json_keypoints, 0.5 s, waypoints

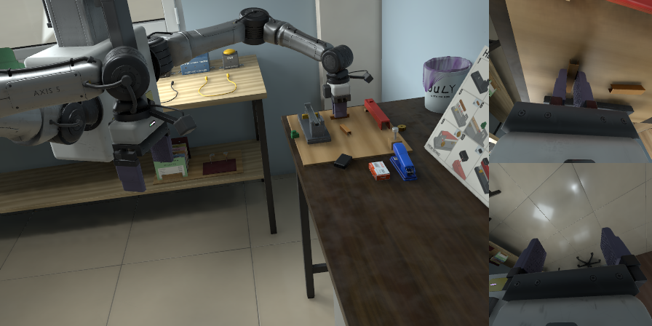R 380 -422 275, 0 0 -100, 0 -100 0, 94. L 558 425 30, 0 0 -100, 39 -92 0, 16. Base. Camera 837 -1093 669, -34 82 -46, 94 32 -12
{"right": {"points": [379.5, -422.7, 394.7, 379.7, -365.5, 274.8, 379.6, -479.5, 274.6]}, "left": {"points": [557.5, 424.9, 149.7, 564.8, 408.2, 29.7, 550.8, 441.1, 29.6]}, "base": [0.0, 0.0, 0.000]}

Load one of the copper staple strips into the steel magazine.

{"left": {"points": [556.0, 424.4, 163.3, 562.4, 410.6, 43.4, 550.3, 437.9, 43.3]}}
